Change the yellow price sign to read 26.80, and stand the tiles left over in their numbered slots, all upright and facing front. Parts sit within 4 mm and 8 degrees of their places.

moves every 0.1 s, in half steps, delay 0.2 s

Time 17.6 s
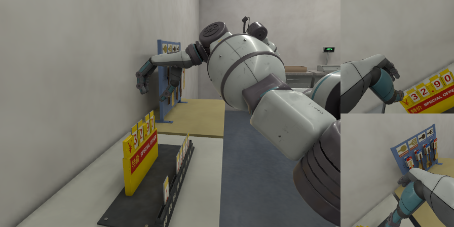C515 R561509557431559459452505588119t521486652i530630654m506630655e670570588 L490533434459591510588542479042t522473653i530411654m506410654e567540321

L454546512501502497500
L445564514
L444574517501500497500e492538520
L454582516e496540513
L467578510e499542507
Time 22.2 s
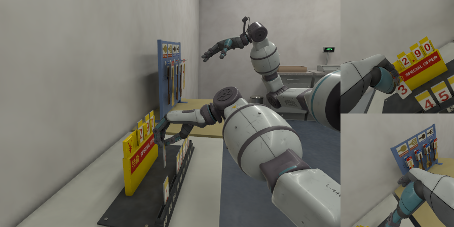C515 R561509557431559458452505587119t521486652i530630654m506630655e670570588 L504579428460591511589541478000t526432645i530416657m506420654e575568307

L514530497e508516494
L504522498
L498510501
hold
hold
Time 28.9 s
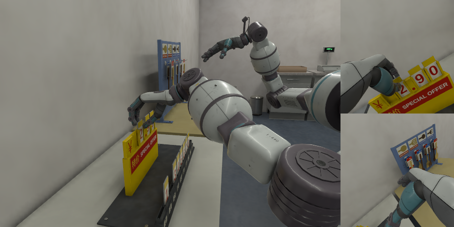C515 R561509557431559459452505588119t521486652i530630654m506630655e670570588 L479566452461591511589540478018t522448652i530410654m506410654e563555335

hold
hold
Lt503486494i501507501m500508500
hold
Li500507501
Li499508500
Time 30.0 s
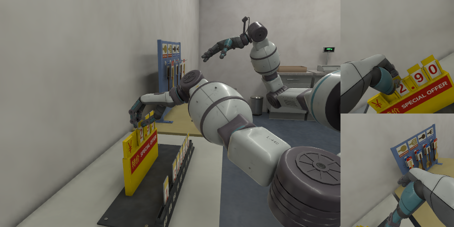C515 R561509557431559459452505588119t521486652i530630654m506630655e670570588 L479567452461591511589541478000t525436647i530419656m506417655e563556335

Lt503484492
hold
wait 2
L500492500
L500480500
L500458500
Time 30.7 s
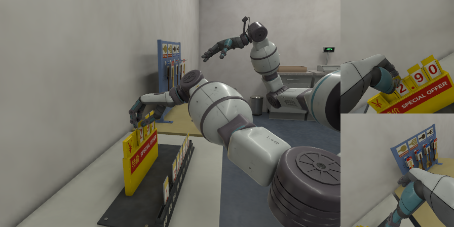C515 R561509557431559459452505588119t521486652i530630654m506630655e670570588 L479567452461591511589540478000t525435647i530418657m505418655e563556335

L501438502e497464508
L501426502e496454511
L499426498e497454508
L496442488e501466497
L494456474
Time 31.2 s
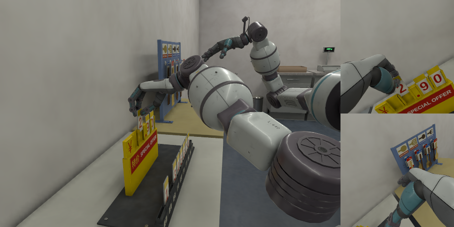C515 R561509557431559459452505588119t521486652i530630654m506630655e670570588 L479554452461591511589540478000t525435647i530418657m505418655e562550336

L489478452
L486494437
L486510442
L490516458
L496520479
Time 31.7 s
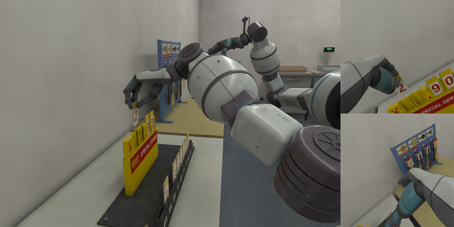C515 R561509557431559458452505588119t521486652i530630654m506630655e670570588 L477546442461591511589541478000t525435647i530418657m505418655e564546331

L499516494e504502489
L500512500
hold
L500502500
hold
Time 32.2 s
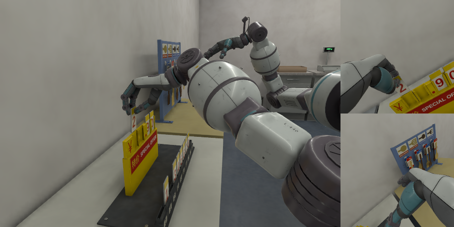C515 R561509558431559458452505588119t521486652i530630654m506630655e670570588 L476550438461591511589541478000t525435647i530418657m505418655e565548326

hold
L500500500
hold
L497500499500502496500
L496500500499506489500
L494500501498508487500
L496504502
L498508501
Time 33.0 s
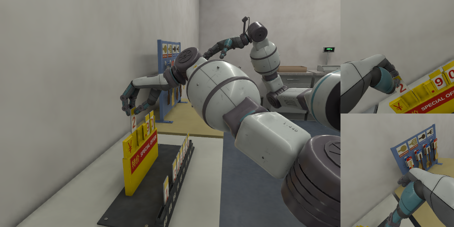C515 R561509557431559459452505588119t521486652i530630654m506630655e670570588 L475551438465593511590536475000t525435647i530418657m505418655e565547327

L500510500
L502510499
L502512499
L500510500
hold
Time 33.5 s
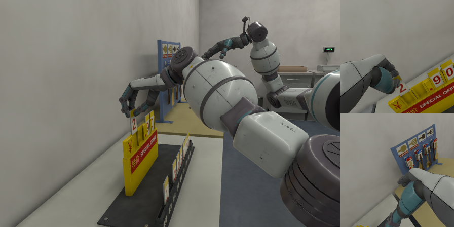C515 R561509557431559459452505588119t521486652i530630654m506630655e670570588 L475552438467594511590535474000t525435647i530418657m505418655e565548327

hold
L500500500
hold
L500502500
L500510500
L500520500
L500536500
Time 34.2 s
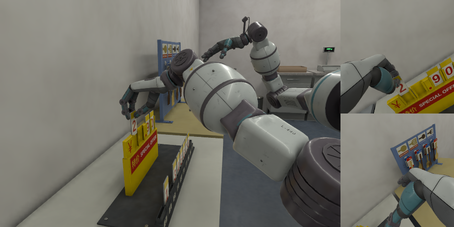C515 R561509557431559459452505588119t521486652i530630654m506630655e670570588 L475554438467594511590535474000t525435647i530418657m505418655e565550327

L500546500e503522492
L500548500
L500542500
L500530500
L500518500
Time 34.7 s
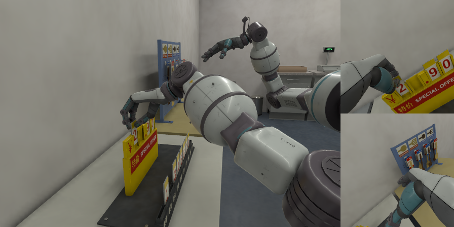C515 R561509557431559459452505588119t521486652i530630654m506630655e670570588 L475564438467594511590535474000t525435647i530418657m505418655e566554325

L500508500
hold
hold
Lt496518507i500495500m500491500
Lt495527508i500492500m500492499
Lt495529508i500490500m500492499
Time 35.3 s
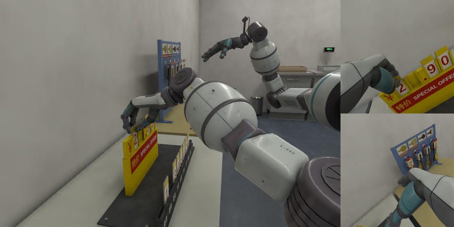C515 R561509557431559459452505588119t521486652i530630654m506630655e670570588 L475567438467594512590535474000t525435647i530418657m505418655e566557325

Lt498510502i500496499m500497500
Lt501493499i500499499m501500501
Lt502487497
Li500501499m501501500
Lt501495498
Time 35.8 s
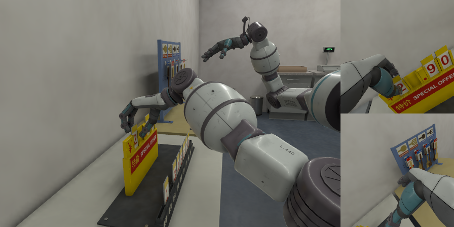C515 R561509557431559459452505588119t521486652i530630654m506630655e670570588 L475567438467594511590535474028t521458655i530410656m505409655e566557325

Li500500499
hold
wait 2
L500488500
L501474502
L504454503
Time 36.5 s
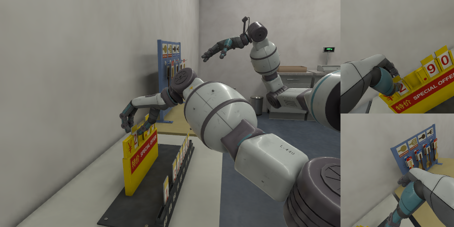C515 R561509557431559459452505588119t521486652i530630654m506630655e670570588 L475567438467594511590535474017t522448652i530410655m506410655e566557325

L511446508e496464506
L532456520e496468509
L556482535e496486511
L574514550499498503500e496506513
L582532557e495516521
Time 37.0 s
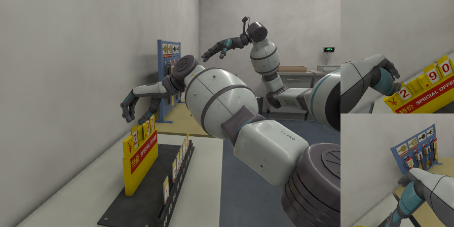C515 R561509557431559459452505588119t521486652i530630654m506630655e670570588 L480557441467594512590535474017t522448652i530410655m506410655e565551327

L585550558499498503500e494526523
L584554556501498502500e494528528
L582564553501496502500e493532530
L580564552e493532535
L575570552498498501500e493536539
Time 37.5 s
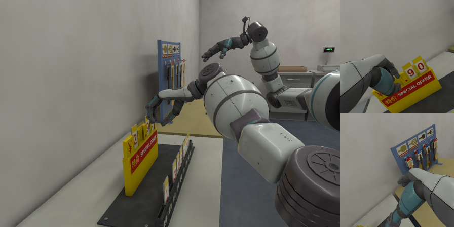C515 R561509558431559458452505588119t521486652i530630654m506630655e670570588 L500567454464593511590537476017t522448652i530410655m506410655e564557333

L572574549498498501500e495540538
L565576544e497540538
L550576533500498500500e500544527
L530568519e503538514
L513560507e504534504
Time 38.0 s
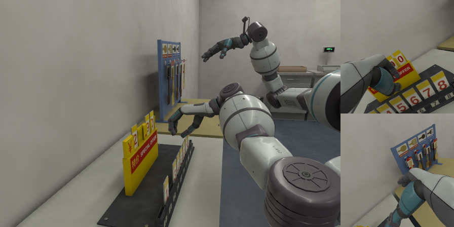C515 R561509558431559459452505588119t521486652i530630654m506630655e670570588 L517583465463592510589539477017t522448652i530410655m506410655e563565340

L503542501e505524497
L500528500e504516498
L498510501
L500506500
hold
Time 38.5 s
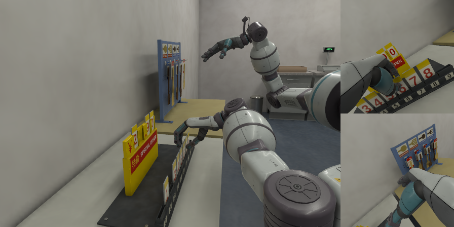C515 R561508557431559459452505588119t521486652i530630654m506630655e670570588 L521596468463592510590539478017t522448652i530410655m506410655e563572342

hold
Lt503486494i500507501m500508500
hold
Li500507500
Lt501495498i500510499
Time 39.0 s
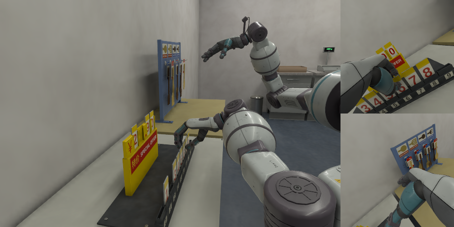C515 R561509557431559459452505588119t521486652i530630654m506630655e670570588 L521596468463592510590538478002t525438648i530415656m506416655e564573342

Lt501494497i500510498m500503499
Lt502491496m500503499
Lt502488494m500504499
Lt502486492m500504498
Lt502485491
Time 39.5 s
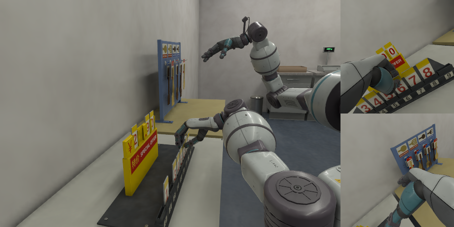C515 R561509557431559459452505588119t521486652i530630654m506630655e670570588 L521596468463592510590538478000t525436647i531419656m506417655e564573342

Lt502484491
hold
hold
L500488500
L500474500
L496448500e493468504
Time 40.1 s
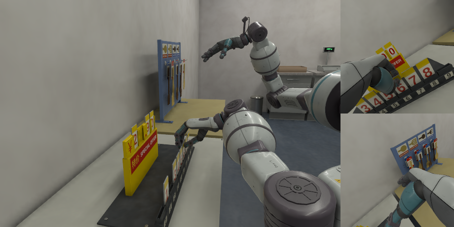C515 R561509557431559459452505588119t521486652i530630654m506630655e670570588 L521596468463592510590538478000t525434646i531417656m506417654e564573342

L491428500e491456505
L471412497e492446502
L451410491e494448501
L434414480e496450488
L427422470e499456480
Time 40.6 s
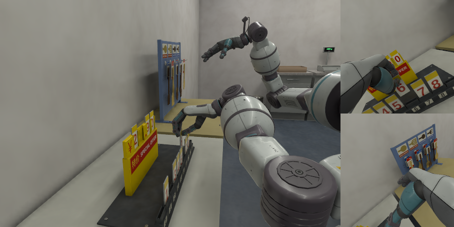C515 R561508558431559459452505588119t521486652i530630654m506630655e670570588 L515578467463592510590538478000t525434646i531417656m506417654e562562343

L424428460e503460474
L422430456e504464476
L422432456e504466478
L423436458e504468480
L426442464
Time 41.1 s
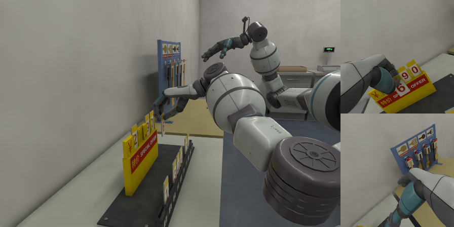C515 R561509557431559459452505588119t521486652i530630654m506630655e670570588 L498561459463593510590538478000t525434646i531417656m506417654e562553338

L432450472
L443462484
L456476493
L475496499
L491508500
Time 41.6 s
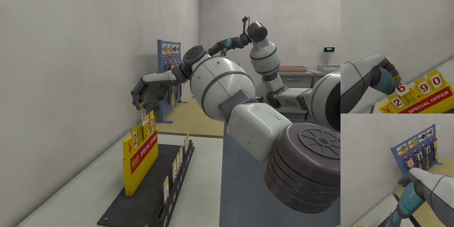C515 R561509557431559459452505588119t521486652i530630654m506630655e670570588 L480549452463593510590538478000t525434646i531417656m506417654e562546338

L500514500
hold
hold
L500500500
Le501492497
